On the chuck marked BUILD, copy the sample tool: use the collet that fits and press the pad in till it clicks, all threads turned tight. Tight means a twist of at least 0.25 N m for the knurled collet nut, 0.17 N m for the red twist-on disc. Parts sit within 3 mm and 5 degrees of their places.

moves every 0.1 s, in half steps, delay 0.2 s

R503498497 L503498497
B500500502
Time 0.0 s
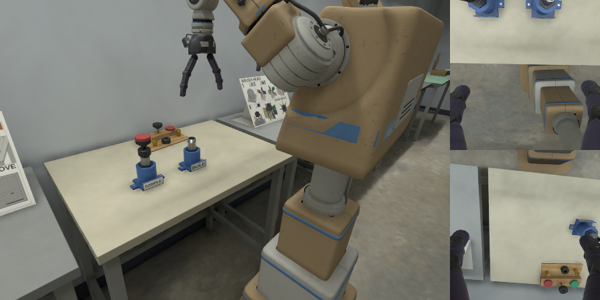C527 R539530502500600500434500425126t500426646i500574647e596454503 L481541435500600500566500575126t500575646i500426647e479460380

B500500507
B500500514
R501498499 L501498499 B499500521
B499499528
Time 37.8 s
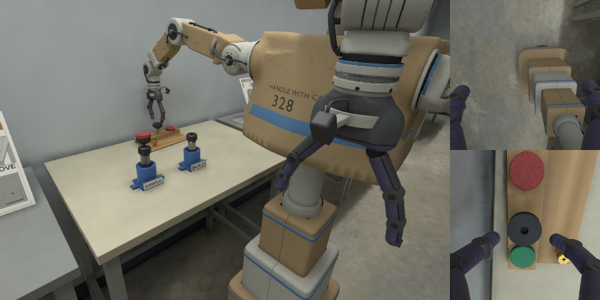C527 R413603538500600500577500436058t500462646i500537647e455504502 L535551315500600500426500567126t500575646i500426647e589478307

R504506499
hold
hold
Rt500506500i500494500
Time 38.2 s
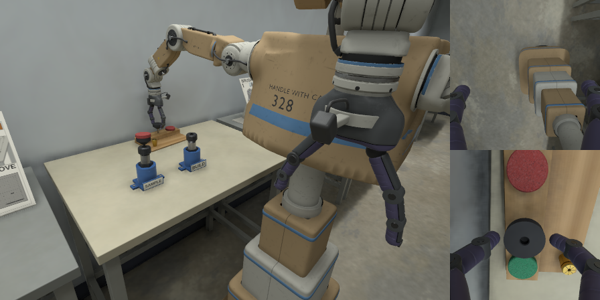C527 R413608538500600500577500436058t500462646i500537647e454508503 L536551315500600500426500567126t500575646i500426647e589478307

Rt500502499i500497499
Rt500506499i500491498
Rt500505500i500494500
hold
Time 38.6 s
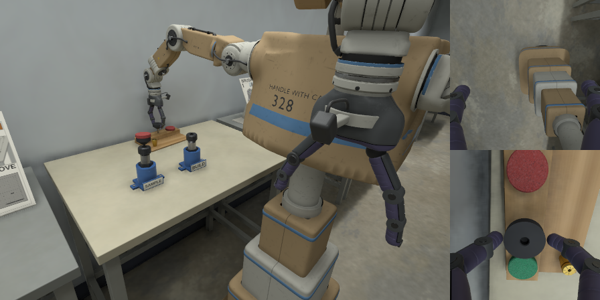C527 R413608538500600500577500436051t500465646i500533647e454508503 L535551315500600500426500567126t500575646i500426647e589478307

Rt500500501i500500501
Rt500503499i500494498
Rt500506498i500488497
R504494501t500509497i500486496
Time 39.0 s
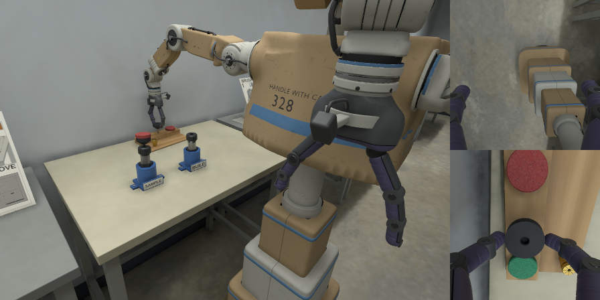C527 R413608538500600500577500436045t500469646i500530647e454508503 L536551315500600500426500567126t500575646i500426647e589478307

R504484501t500508498
R503472500499500501500t500510498i500487497
R503466500t500510499
R503466500
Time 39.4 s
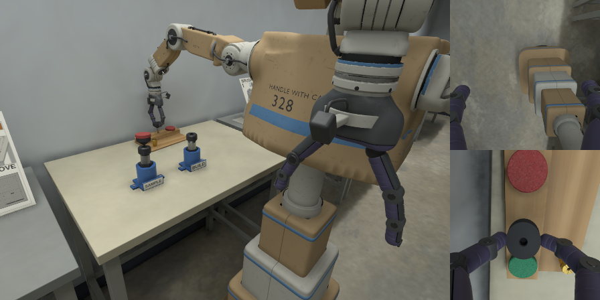C527 R413607538500600500577500436036t500472645i500524645e454507503 L535551315500600500426500567126t500575646i500426647e589478307

R503462500t500507499i500491498
R506458497t500504499i500494499
R511448488500496500500t500502500i500497500
R518440473500488500500t500501500i500498500
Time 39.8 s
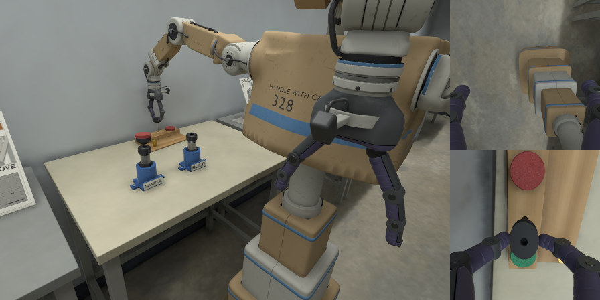C527 R412600538500600500577500436030t500476645i500522645e455503502 L535551315500600500426500567126t500575646i500426647e589478307

R529442453499468499500t500501500i500499500
R537452436499448499500t500501500i500499500
R542462424499434499500t500501500i500499500
R545466416500426500500t500500499i500499500
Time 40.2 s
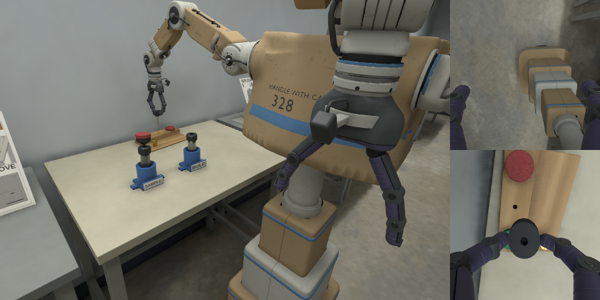C527 R415591533500600500583500444033t500474646i500523646e458490498 L536551315500600500426500567126t500575646i500426647e589478307

R547470417500420500500
R548472416499412499500i500499499
R548472416499408499500t500501500
R547474417499410499500
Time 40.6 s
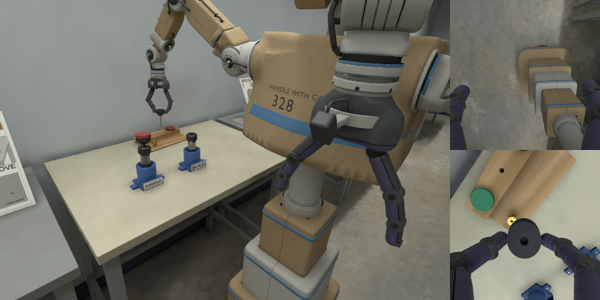C527 R425583515499600501600501500037t500472646i500525647e460475486 L535551314500600500426500567126t500575646i500426647e589478307

R540478427499422499500t500503500i500495499e536460480
R533482440497436497500t500506499i500491498e567466548
R530480449496442499500t500507499e578480581
R536478443499436499500t500505499i500493499e571492576
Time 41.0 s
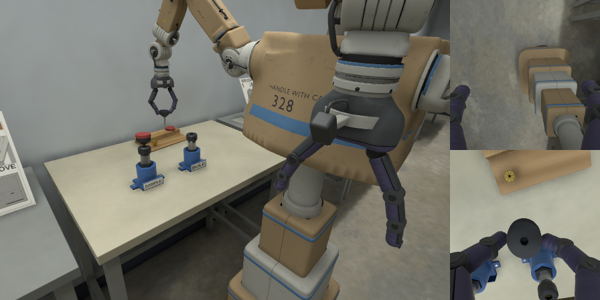C527 R433579499500600501583500555038t500472646i500526646e464466475 L535551314500600500426500567126t500575646i500426647e589478307

R541476429500424500500t500503499i500495499e559500563
R541474423500418500500t500502499i500497499e545504549
R538476429501420499500t500501499i500498499e529510536
R530480443501430499500t500501500e515514531
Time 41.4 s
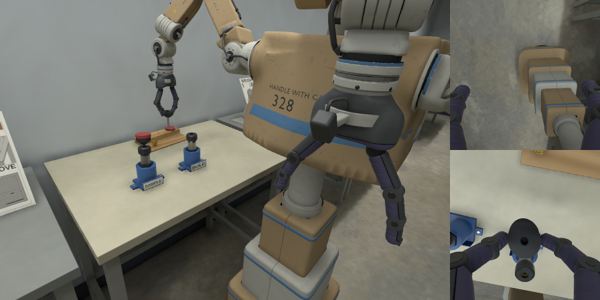C527 R439576488500600499554501584034t500474646i500524646e479463490 L536551315500600500426500567126t500575646i500426647e589477307

R526482456499438499500i500498500e508518530
R516488474499458499500e502514521
R510494490i500498500e497508509 L504498501
R504496499500496500500e496504501
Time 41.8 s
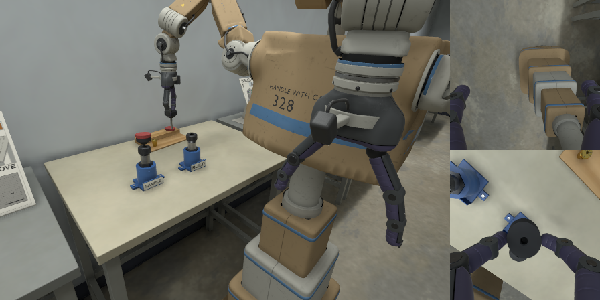C527 R446572475500600500501500600037t500472646i500526647e484465497 L535551315500600500426500567126t500575646i500426647e588478307

Ri500498499
Rt500501500
B497504500
B489514500
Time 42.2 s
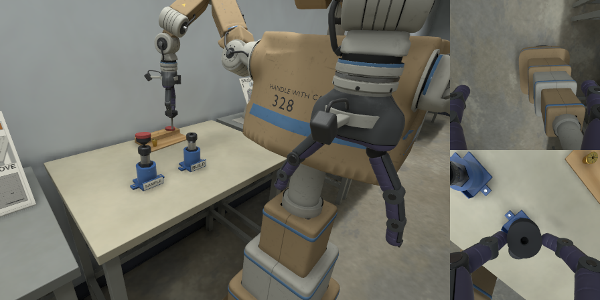C527 R446571474500600500497500600038t500472646i500526647e485466498 L536551315500600500426500567126t500575646i500426647e588478307

B481525500
Rt500502499 B477532501
B477531501
Rt500503499i500496499 B481525500
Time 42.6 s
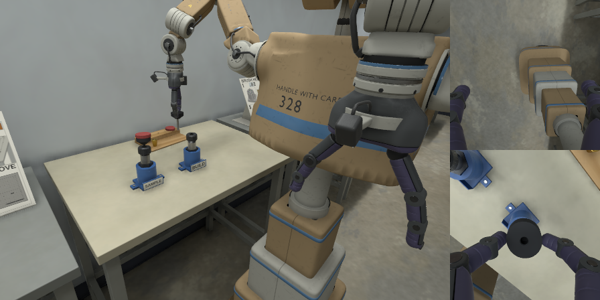C527 R455572474500600500497500600038t500472647i500526646e492466498 L544551314500600500426500567126t500575646i500426647e596478306

Rt500505499i500493499 B491513500
Rt500506499i500491498
hold
Rt500504499i500494499
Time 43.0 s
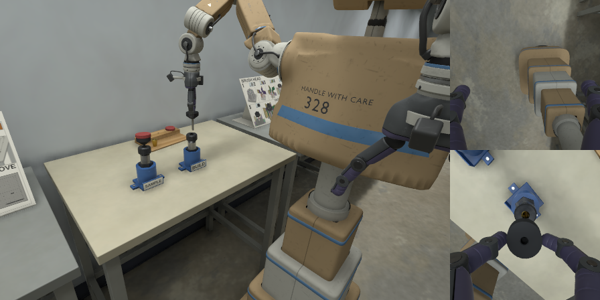C527 R466571472500600500497500600037t500472646i500526646e503466496 L556551312500600500426500567126t500575646i500426647e607478306

Rt500503499i500496499
R511494500t500502499i500498499
Rt500501500i500498500
Ri500499500
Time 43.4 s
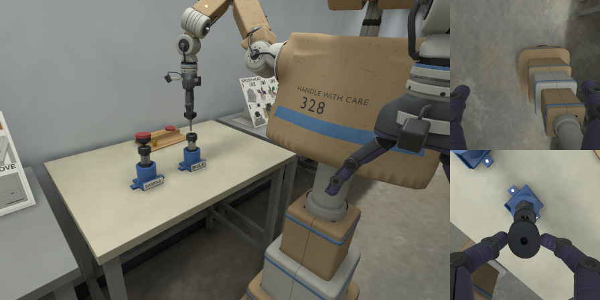C527 R465571472500600500497500600035t500473646i500524646e503466496 L555551313500600500426500567126t500575646i500426647e608478305

Rt500501500
hold
hold
R504510501t500501500e486516512
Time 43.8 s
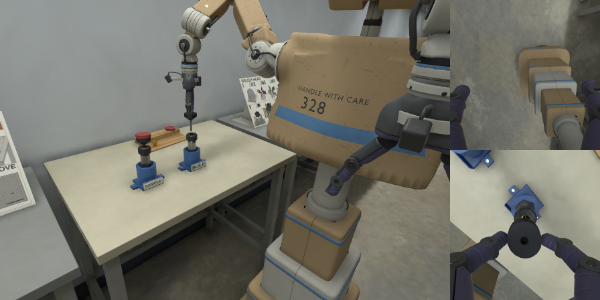C527 R465572472500600500497500600037t500472646i500526647e503466496 L554551313500600500426500567126t500575646i500426647e607478305

R503522503e475532523
R501524501e475534523
R501516501i500498499e482526516
R503510500e488522513
